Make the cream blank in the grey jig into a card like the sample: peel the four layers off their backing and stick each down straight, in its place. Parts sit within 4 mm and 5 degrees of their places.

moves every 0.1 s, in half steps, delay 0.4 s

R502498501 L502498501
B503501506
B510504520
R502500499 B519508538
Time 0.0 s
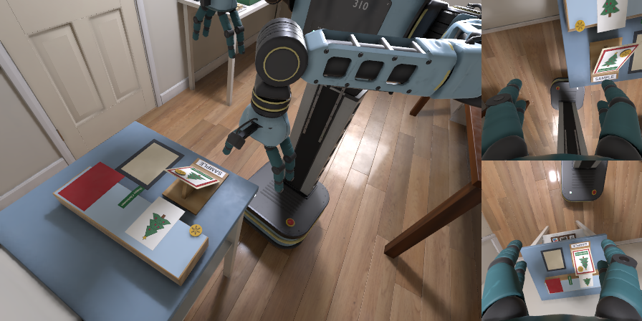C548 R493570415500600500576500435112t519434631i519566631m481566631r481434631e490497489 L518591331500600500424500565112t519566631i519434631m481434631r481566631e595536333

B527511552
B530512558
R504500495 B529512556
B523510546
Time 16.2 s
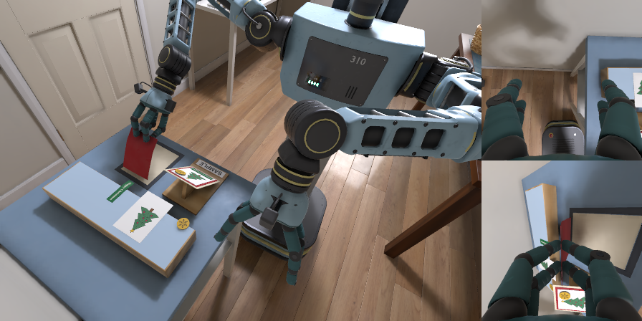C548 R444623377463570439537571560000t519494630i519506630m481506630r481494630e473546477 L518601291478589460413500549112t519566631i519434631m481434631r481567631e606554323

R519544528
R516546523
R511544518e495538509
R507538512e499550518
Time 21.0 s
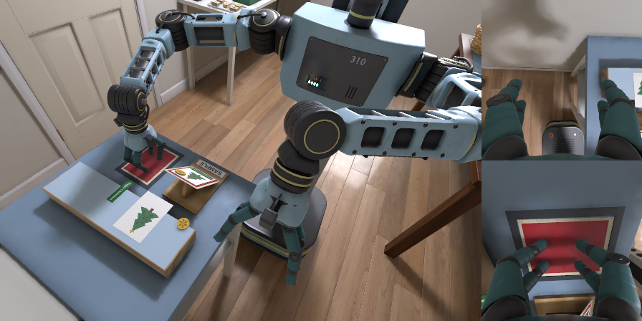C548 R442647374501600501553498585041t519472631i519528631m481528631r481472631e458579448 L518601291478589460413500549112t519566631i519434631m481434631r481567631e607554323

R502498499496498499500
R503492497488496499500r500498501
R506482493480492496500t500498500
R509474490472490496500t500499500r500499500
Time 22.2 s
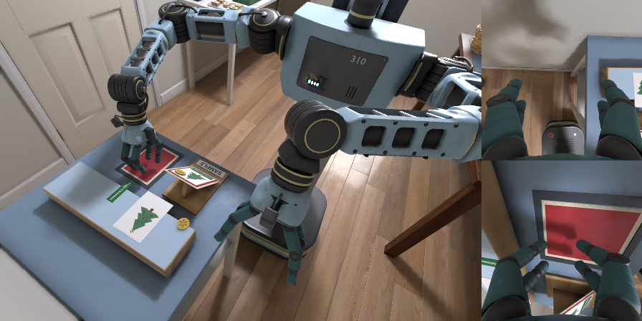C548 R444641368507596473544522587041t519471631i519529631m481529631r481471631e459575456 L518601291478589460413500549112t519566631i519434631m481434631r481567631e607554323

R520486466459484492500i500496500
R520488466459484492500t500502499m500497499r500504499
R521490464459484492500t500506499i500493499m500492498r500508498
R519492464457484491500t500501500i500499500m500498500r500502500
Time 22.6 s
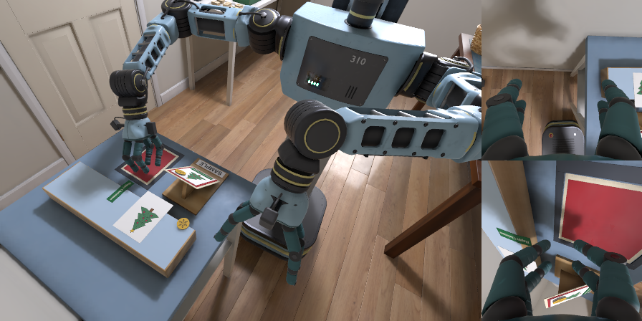C548 R447637362515586451537541583031t519477631i519524631m481523631r481477631e461573461 L518601291478589460413500549112t519566631i519434631m481434631r481567631e607554323

R519498464457484491500t500499501m500501501r500498501
R517502463458486494500t500497501i500502501r500496501
R516506467462488493500
R512508472468488495500
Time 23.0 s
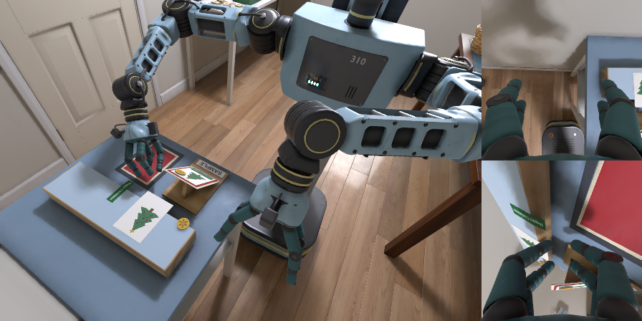C548 R450634356525571434532559574023t519481630i519520630m481519630r481482630e461573462 L518601291478589460413500549112t519566631i519434631m481434631r481567631e607554323

R510510480474490497500m500501500
R506510485480494498500
R505508491486496498500
R504504495
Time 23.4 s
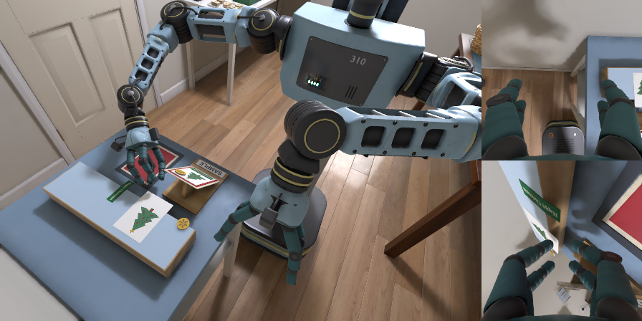C548 R453634349534551421528574560024t519480631i519520631m481519631r481481631e460577458 L518601291478589460413500549112t519566631i519434631m481434631r481567631e607554323

hold
hold
hold
R509498490
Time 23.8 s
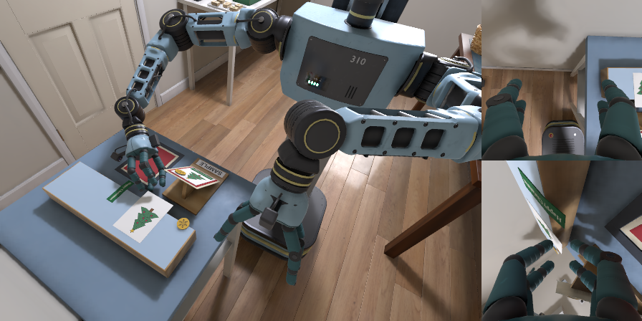C548 R454636345540539417527581551024t519480631i519520631m481520631r481480631e460581455 L518601291478589460413500549112t519566631i519434631m481434631r481567631e607554323

R513498479498500499500
R514498475
R511498478t500505500i500495500m500495500r500505500
R508498486
R507498492t500505500i500495500m500495500r500505500
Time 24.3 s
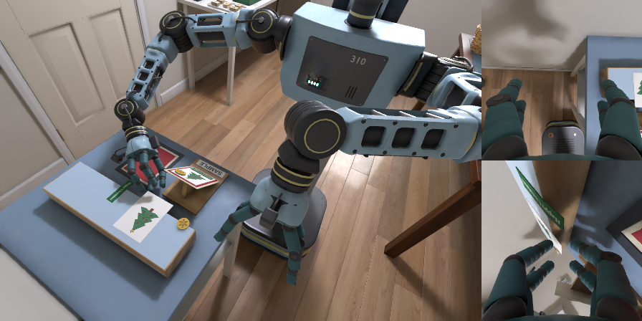C548 R454636345540538417528582551024t519480631i519520631m481520631r481480631e460582454 L518601291478589460413500549112t519566631i519434631m481434631r481567631e607554323

Rt500505500i500495500m500495500r500505500
R504496499t500505500i500495500m500495500r500505500
R502494499t500505500i500495500m500495500r500505500
R502492501t500505500i500495500m500495500r500505500
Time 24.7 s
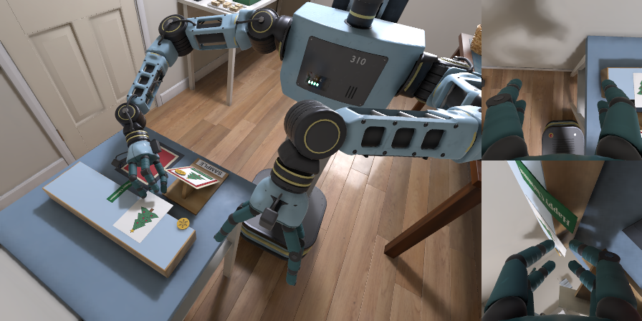C548 R456636340540537416528582550018t519484631i519517631m481517631r481483631e460584452 L518601291478589460413500549112t519566631i519434631m481434631r481567631e607554323

Rt500505500i500495500m500495500r500505500
R502494501t500505500i500495500m500495500r500505500
Rt500501499i500498499m500499499r500501499
R502494499t500504498i500494497m500495498r500505498
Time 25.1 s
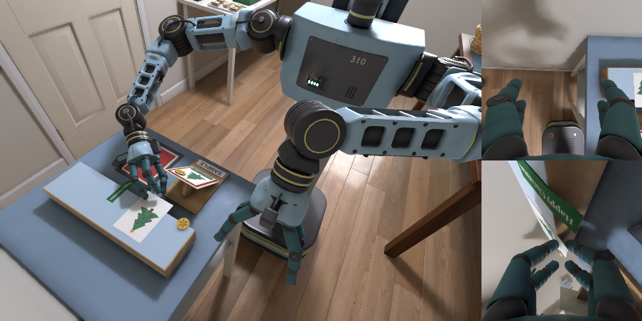C548 R457636340540537416528582550007t519489631i519512631m481512631r481488631e460584451 L518601291478589460413500549112t519566631i519434631m481434631r481567631e607554323

R501490496t500507496i500489494m500491495r500509495
R499482496t500508496i500488494m500489495r500511495
R495468490i500488495
R491456487t500508497i500488495m500489495r500511495
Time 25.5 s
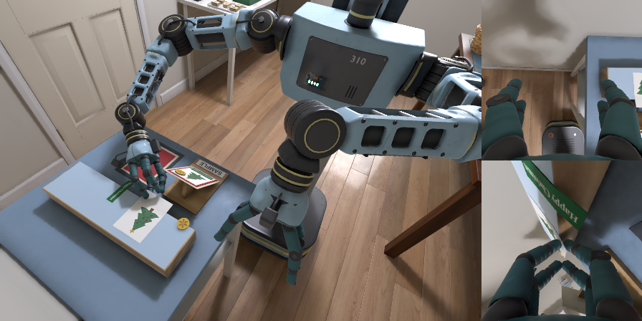C548 R456635340540537416528582550001t519493632i519509632m481507631r481493631e459583452 L518601291478589460413500549112t519566631i519434631m481434631r481567631e607554323

R491442483t500505498i500492497m500493497r500507497
R491434481i500494498m500494498r500505498
R490426478i500493497m500493497r500507497
R487422481500502500500t500503499i500496498m500496498r500504498
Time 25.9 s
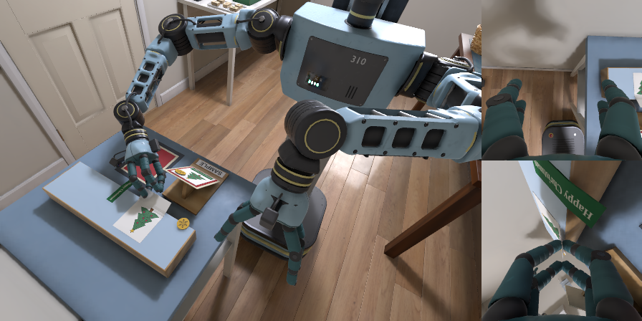C548 R456632339540537416528582550000t519494630i519507630m481506630r481494630e459583451 L518601291478589460413500549112t519566631i519434631m481434631r481567631e607554323

R483428501506504495500
R475440528512506487500
R467450563521510479500
R458456588524512474500i500495498m500495498
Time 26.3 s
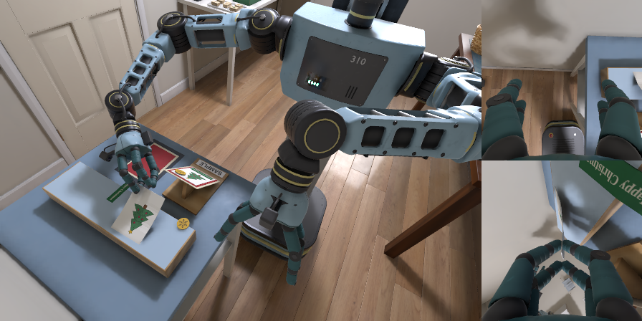C548 R454622335540537416528582550000t519494630i519507630m481506630r481494630e459580450 L518601291478589460413500549112t519566631i519434631m481434631r481567631e607554323

R455466604529514473500t500504498i500493497m500494497r500506497
R455480610529512471500t500505498i500492497m500493497r500507497
R459498613532512470500t500506497i500491496m500491496r500509496
R461516612530512469500i500490496m500490496r500510496
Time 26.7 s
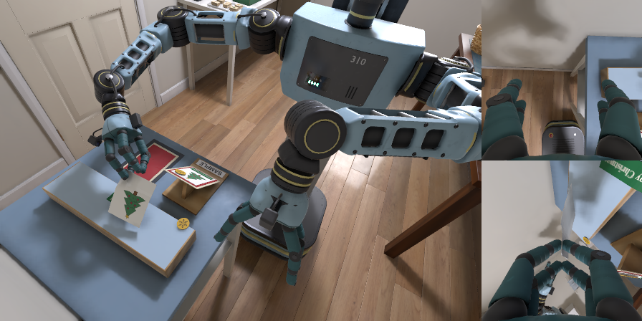C548 R449611339540540418535576554000t519494631i519507630m481506630r481494630e459576454 L518601291478589460413500549112t519566631i519434631m481434631r481567631e607554323

R467534597529512473500t500507497i500489495m500489495r500511495
R476544576523510478500
R485548550515506486500
R493544529
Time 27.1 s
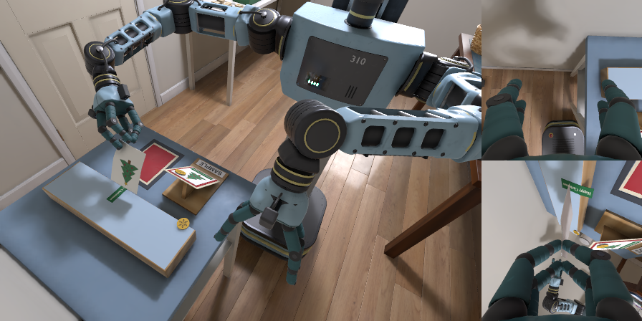C548 R441607358540548422552559562000t519494631i519507630m481506630r481494630e462570464 L518601291478589460413500549112t519566631i519434631m481434631r481567631e607554323

R498534514t500504498i500493497m500493497r500507497
R500522506t500502499i500496498m500497498r500503498
hold
R504502501502500501500
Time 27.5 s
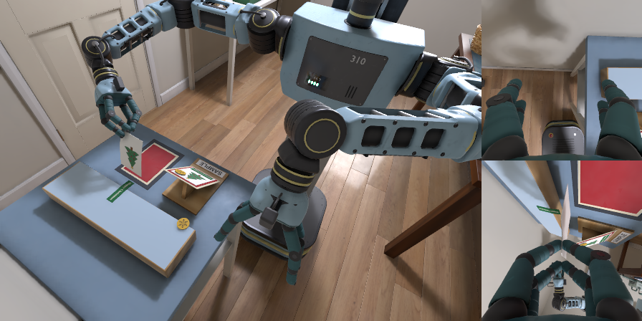C548 R436614372542552426563541566000t519495630i519507630m481506630r481494630e463568468 L518601291478589460413500549112t519566631i519434631m481434631r481567631e607554323

hold
hold
hold
R507502506494498505500
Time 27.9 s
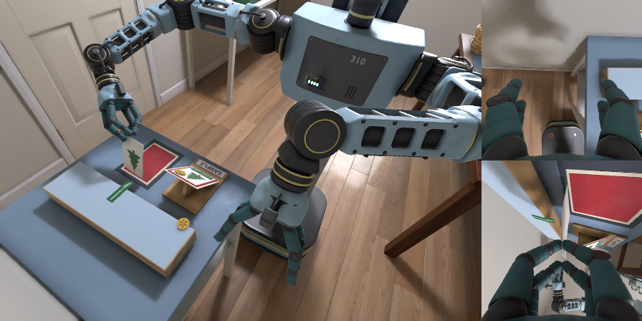C548 R435619374543553427564540566000t519494631i519507630m481506630r481494630e463569467 L518601291478589460413500549112t519566631i519434631m481434631r481567631e607554323

R509504511490496507500
R512506516487496509500
R514506517487496509500
R513504514488496507500
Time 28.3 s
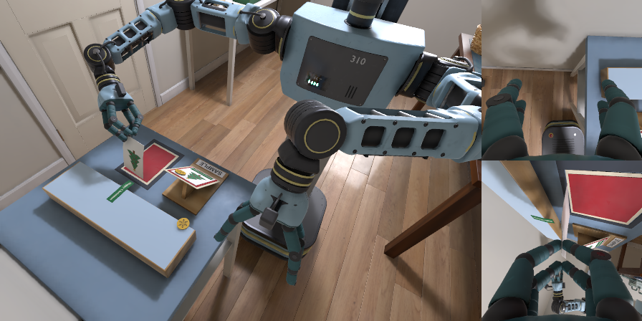C548 R435619374543553427564539566000t519494631i519507630m481506630r481494630e463569467 L518601291478589460413500549112t519566631i519434631m481434631r481567631e607554323

R509502511490498505500
hold
hold
hold
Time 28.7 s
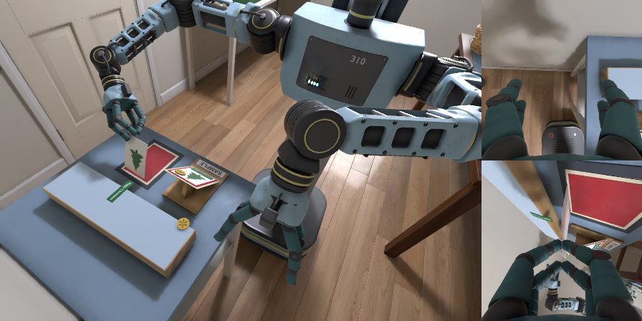C548 R437620376542550424560548564000t519494631i519507630m481506630r481494630e464568470 L518601291478589460413500549112t519566631i519434631m481434631r481567631e607554323

hold
hold
hold
R502498499
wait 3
R507508510499498502500
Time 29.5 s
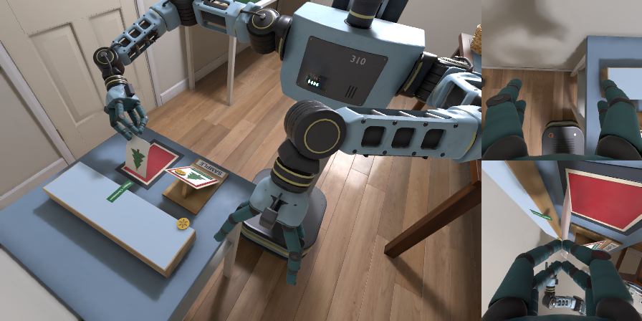C548 R437620377542548423559551563000t519494631i519507630m481506630r481494630e465567471 L518601291478589460413500549112t519566631i519434631m481434631r481567631e607554323

R513520520497498503500e504504509
R518530530e506502514
R523536536e509500517
R525540536
R525544536
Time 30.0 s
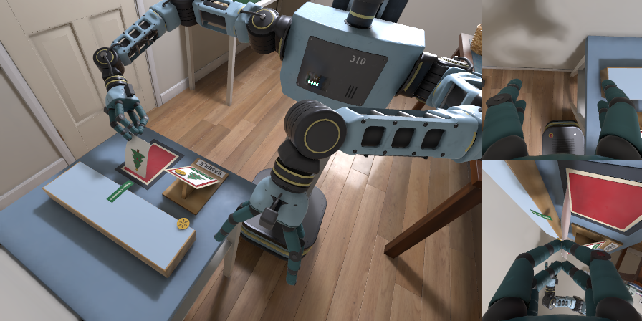C548 R437621377542548423559551563000t519494631i519507630m481506630r481494630e465567471 L518601291478589460413500549112t519566631i519434631m481434631r481567631e607554323

R521544529
R516544523
R512540516
R509534511
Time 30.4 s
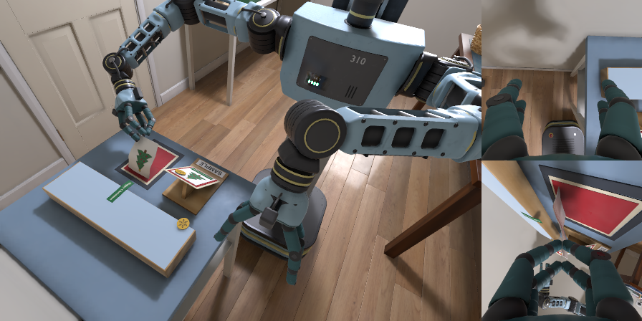C548 R441627383541547422558553562000t519494631i519507630m481506630r481494630e467567474 L518601291478589460413500549112t519566631i519434631m481434631r481567631e607554323

R508528509
R507522506501500502500
R505518506
R503514503502498501500i500497499m500497499r500503499
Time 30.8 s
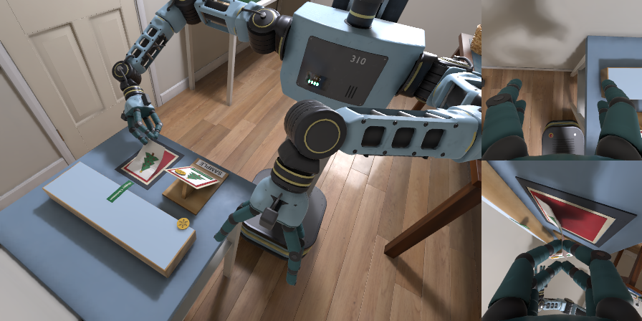C548 R443635387541547422558552562000t519494631i519507630m481506630r481494630e467567475 L518601291478589460413500549112t519566631i519434631m481434631r481567631e607554323

R501506498511490499500t500501500i500499500m500499500r500501500
R498500491520480497500t500499500i500501500m500501500r500499500
R497498489528472498500t500496500i500503500m500503500r500497500
R497498489530470498500t500499500i500500499m500500499r500500499
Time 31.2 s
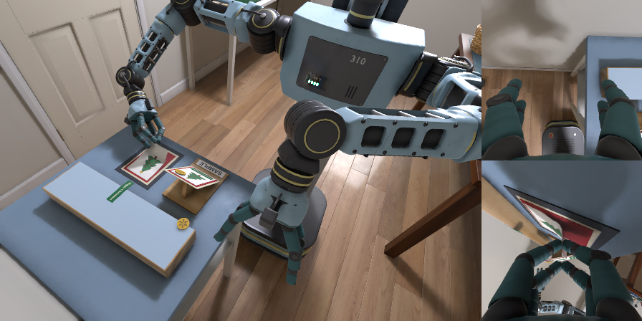C548 R444640388541548422557552563000t519494631i519507630m481506630r481494630e466568474 L518601291478589460413500549112t519566631i519434631m481434631r481567631e607554323

R500500487530470498500t500498500i500502500m500502500r500498500
R500500487530472498500t500494500i500506500m500506500r500494500
R501502488532472499500t500492500i500510501m500507501r500493501
R503504488532470499500i500511501m500506501r500494501
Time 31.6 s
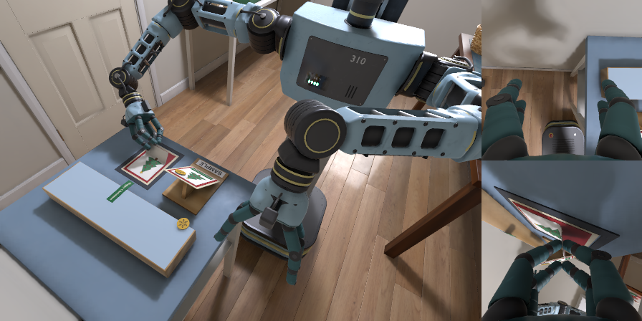C548 R444641388549554432551545573000t519493631i519508631m481508630r481492630e464570470 L518601291478589460413500549112t519566631i519434631m481434631r481567631e607554323

R505506491530470498500i500509501m500504501r500496501
R507508492530470498500
R508508494530470498500
R508506494530470498500
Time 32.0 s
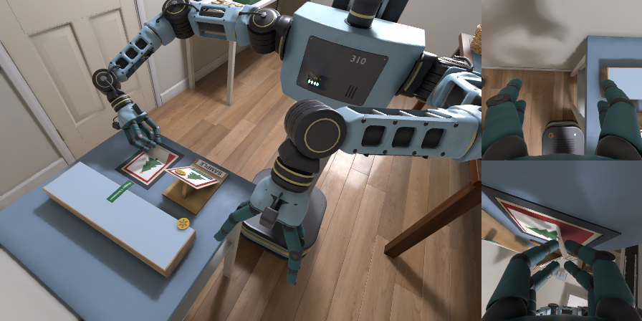C548 R443641386560564453537530588010t519487631i519513630m481512630r481488630e461574461 L518601291478589460413500549112t519566631i519434631m481434631r481567631e607554323

R508506494530470498500i500498500r500499500
R507506496528472498500t500497500i500499500m500503500r500497500
R506504500521480498500r500497500
R507504504511488499500t500494501i500502500m500505500r500495500
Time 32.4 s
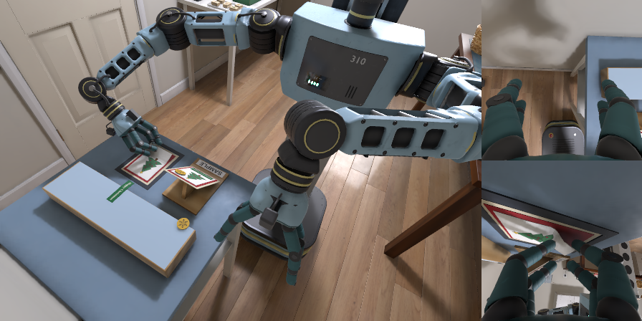C548 R444643385568570477520512597023t519484631i519522631m481516631r481484631e458579449 L518601291478589460413500549112t519566631i519434631m481434631r481567631e607554323

R506504508t500494501m500504500
R505504510t500490501i500505500m500506500r500494500
R505502510t500490501i500507500
R505502510t500487502i500510500m500506500r500494500
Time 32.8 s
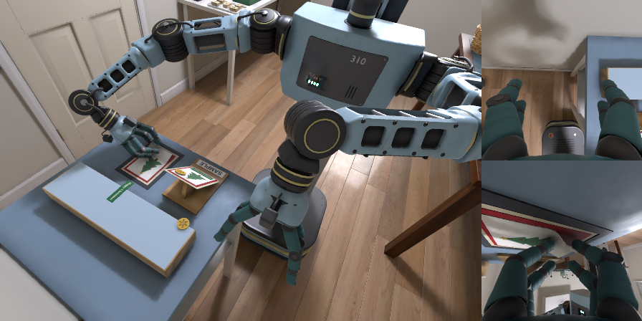C548 R445644385571571500505496600023t519483630i519522631m481518631r481482631e458582437 L518601291478589460413500549112t519566631i519434631m481434631r481567631e607554323

R505502510t501487502i500505500
R506500508t501488502i500501500
R508494509t501490501
R511488512
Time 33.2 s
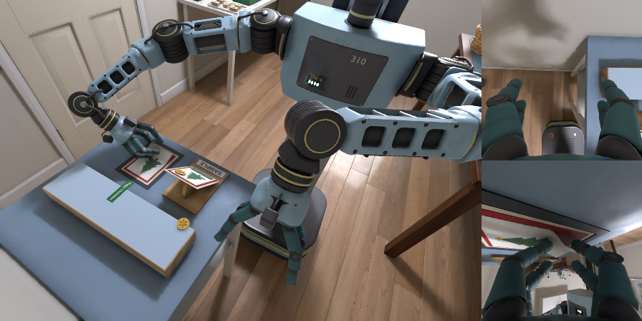C548 R445644386571571502502495600029t518479630i519524631m481523631r481477631e458582437 L518601291478589460413500549112t519566631i519434631m481434631r481567631e607554323

R517488522i500499500
R522494531t500503500
R519504528t500507500
R512512516
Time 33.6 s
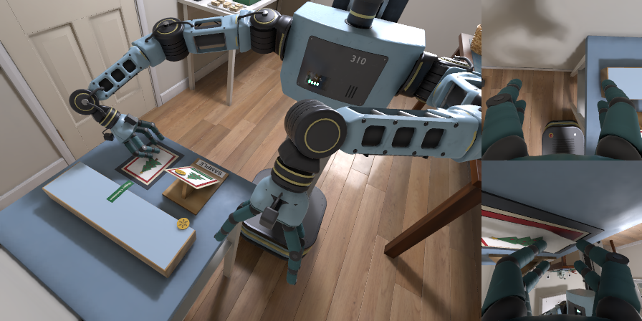C548 R445643388571571502502495600043t518469631i519528631m481527631r481473631e458581439 L518601291478589460413500549112t519566631i519434631m481434631r481567631e607554323

R505510506t500504500
Rt500502500
R499498496500502500500t500502500
R494490486
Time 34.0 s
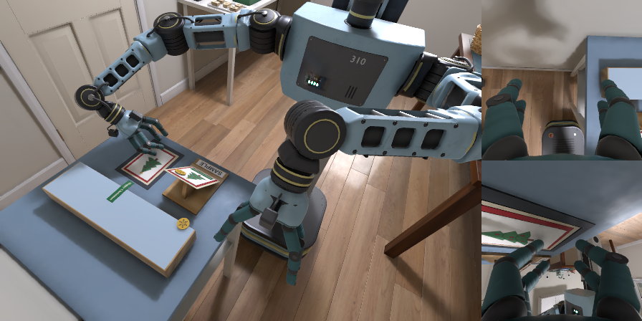C548 R448643392571571502502495600044t519468632i519528631m481528631r481472631e458579445 L518601291478589460413500549112t519566631i519434631m481434631r481567631e607554323

R479486456498506501500t501502500
R467488428493506502500t500501500
R463498414491508502500t500500499
R467506421491508502500t500499500
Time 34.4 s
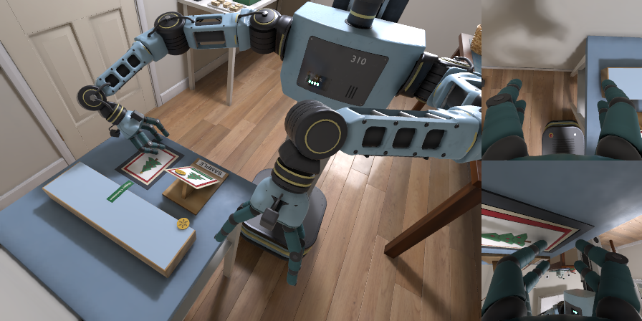C548 R448644392571571502503495600040t518472631i519528631m481528631r481472631e458580445 L518601291478589460413500549112t519566631i519434631m481434631r481567631e607554323

R478512446
R491514472
R500510492
hold
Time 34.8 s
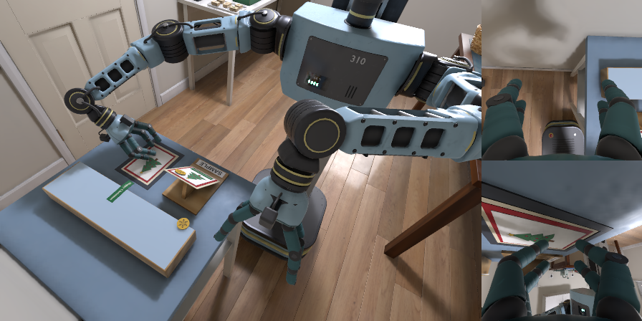C548 R442642380571571496507499600038t518473631i519528631m481528631r481472631e459583429 L518601291478589460413500549112t519566631i519434631m481434631r481567631e607554323

Ri500499500
hold
hold
R502502499497502503500i500498500
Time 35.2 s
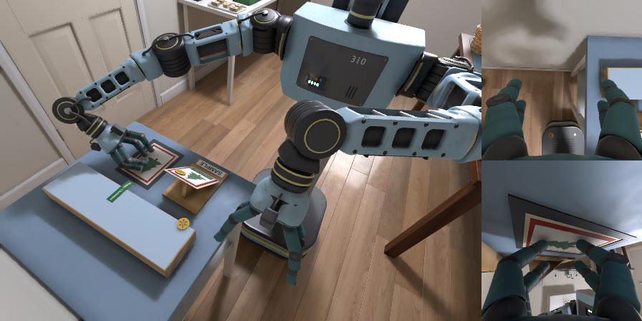C548 R439644375570571494509501600039t518473631i519528631m481528631r481472631e461585422 L518601291478589460413500549112t519566631i519434631m481434631r481567631e607554323

R502496499493506508500
R506488495489512516500
R506482493485516523500i500496500
R512474489480520525500
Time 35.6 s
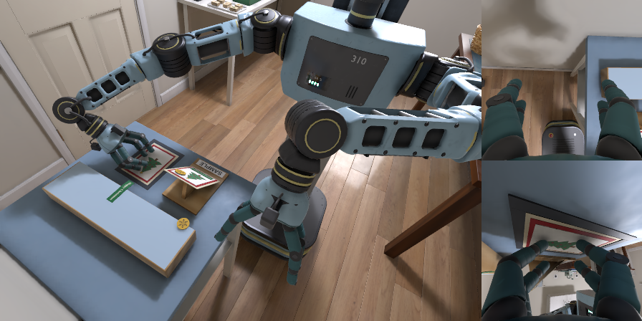C548 R439644375570571494509500600039t518473631i519529631m481528631r481472631e461585422 L518601291478589460413500549112t519566631i519434631m481434631r481567631e606554323

R514470487479522529500i500499500
R515472484476524531500i500501500
R516476482477522529500
R512484487484516518500
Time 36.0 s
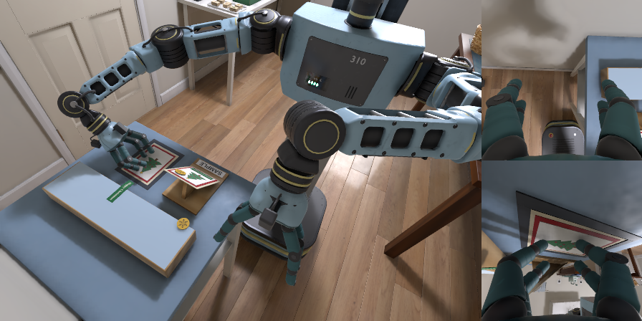C548 R439643374564576486514506599039t519473631i519527631m481528631r481472631e458582433 L518601291478589460413500549112t519566631i519434631m481434631r481567631e606554323

R508490494e507506525
Re504518507
Re505528504
Re504530499
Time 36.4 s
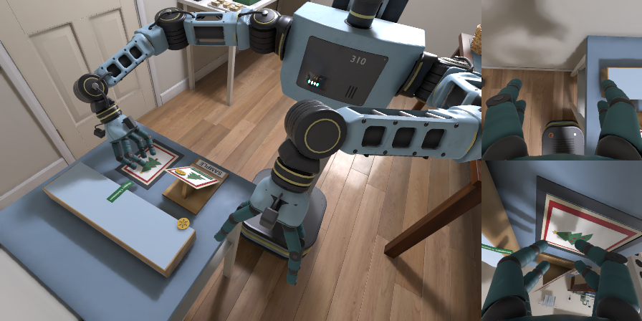C548 R441639370546583469524522594038t519473631i519527631m481528631r481472631e458576449 L518601291478589460413500549112t519566631i519434631m481434631r481567631e607554323

Re504530499
Re506534500
Re507542496
Re510548495
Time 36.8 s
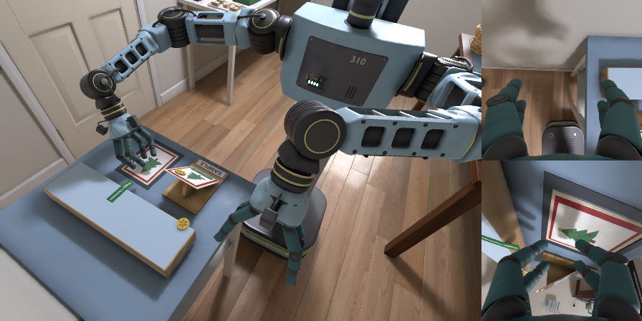C548 R442638369542584465527526593039t519473631i519527631m481528631r481472631e459578453 L518601291478589460413500549112t519566631i519434631m481434631r481567631e607554323

Re514554494
Re516562488
Re522570483
Rt500502500i500499500m500498500r500501500e526576474
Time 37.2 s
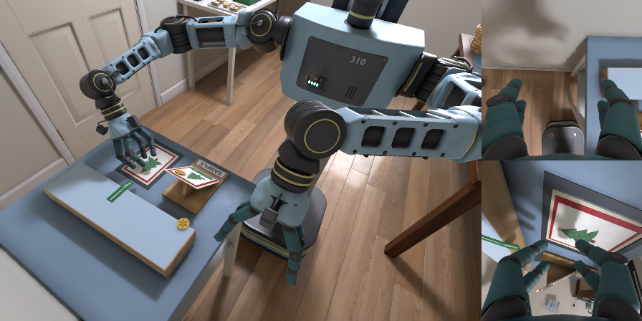C548 R442638369542583465527526593039t519473631i519527631m481528631r481472631e460584453 L518601291478589460413500549112t519566631i519434631m481434631r481567631e607554323

R505496497496506507500t500505500i500495500m500495500r500505500e526562489
R510494488489514517500t500505500m500495500
R514490479482520526500t500505500i500495500m500495500r500505500
R517488476478522531500t500502500i500498500
